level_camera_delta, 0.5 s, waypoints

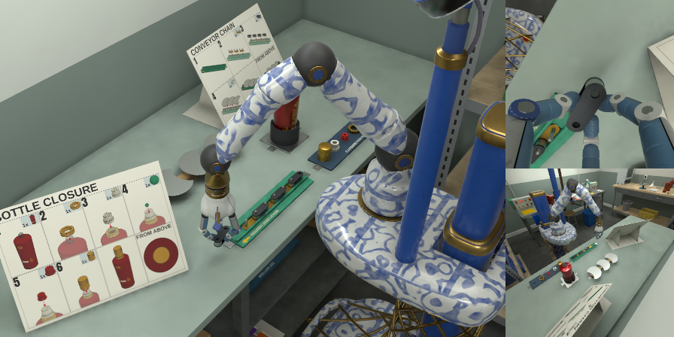R -86 1175 1147, 1 100 0, -88 1 48, 20, tips 0 -20 146, 13 9 145, -14 10 145. Base. Camera 1253, 0 64 77, 100 0 0

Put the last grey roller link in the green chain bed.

R548513578501516499485t500507498i498495499m504493497
